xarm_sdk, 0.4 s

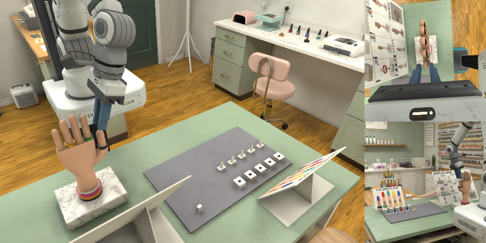R 449 -80 1116, 0 -33 -94, -100 0 0, 21. Base. Camera 975 -215 1478, -66 48 -58, 59 81 0
arm.set_servo_cartesian([448.7, -80.3, 1116.1, -179.8, -19.3, -90.2])
arm.set_gripper_position(163)
base.move(0.0, 0.0, 0.0)

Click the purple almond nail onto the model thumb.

arm.set_servo_cartesian([476.9, -7.1, 1088.1, -180.0, -15.3, -90.2])
arm.set_gripper_position(104)
